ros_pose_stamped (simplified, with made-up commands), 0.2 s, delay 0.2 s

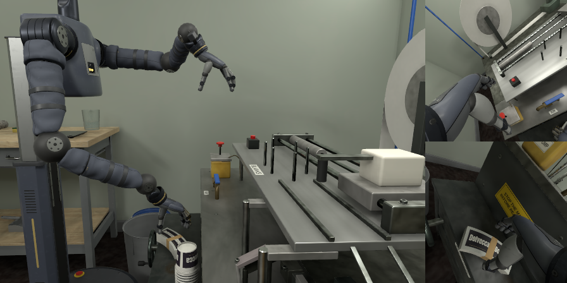R 427 -127 74, 0 0 -100, 84 54 0, 85, tips 15 -3 124, 21 97 126, 4 97 125, -12 98 122, -28 98 106. L 594 -64 595, 0 0 -100, -100 0 0, 96, tips 15 12 123, 21 -106 124, 4 -106 125, -13 -107 122, -28 -104 102. Camera 531 -1147 588, 5 98 -18, 100 -5 0
right_pose: {position: {x: 0.4269, y: -0.1267, z: 0.0739}, orientation: {x: 0.481, y: 0.877, z: -0.001, w: 0.000}}
right_gripper: {position: 0.0850}
right_thumb: {thumb_x: 0.0150, thumb_y: -0.0031, thumb_z: 0.1242}
right_index: {index_x: 0.0210, index_y: 0.0967, index_z: 0.1257}
right_middle: {middle_x: 0.0040, middle_y: 0.0971, middle_z: 0.1253}
right_ring: {ring_x: -0.0124, ring_y: 0.0975, ring_z: 0.1217}
right_little: {little_x: -0.0282, little_y: 0.0981, little_z: 0.1056}
left_pose: {position: {x: 0.5945, y: -0.0645, z: 0.5955}, orientation: {x: -0.707, y: 0.707, z: 0.000, w: 0.000}}
left_gripper: {position: 0.0960}
left_thumb: {thumb_x: 0.0150, thumb_y: 0.0119, thumb_z: 0.1231}
left_index: {index_x: 0.0211, index_y: -0.1056, index_z: 0.1242}
left_middle: {middle_x: 0.0040, middle_y: -0.1062, middle_z: 0.1253}
left_ring: {ring_x: -0.0126, ring_y: -0.1069, ring_z: 0.1215}
left_little: {little_x: -0.0282, little_y: -0.1044, little_z: 0.1022}

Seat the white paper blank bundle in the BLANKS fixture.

right_pose: {position: {x: 0.4269, y: -0.1272, z: 0.0670}, orientation: {x: 0.482, y: 0.876, z: 0.000, w: 0.000}}
right_gripper: {position: 0.0811}
right_thumb: {thumb_x: 0.0150, thumb_y: 0.0009, thumb_z: 0.1242}
right_index: {index_x: 0.0210, index_y: 0.0948, index_z: 0.1257}
right_middle: {middle_x: 0.0040, middle_y: 0.0940, middle_z: 0.1253}
right_ring: {ring_x: -0.0125, ring_y: 0.0949, ring_z: 0.1217}
right_little: {little_x: -0.0277, little_y: 0.0971, little_z: 0.1061}
left_pose: {position: {x: 0.5940, y: -0.0644, z: 0.5957}, orientation: {x: -0.707, y: 0.707, z: 0.000, w: 0.000}}
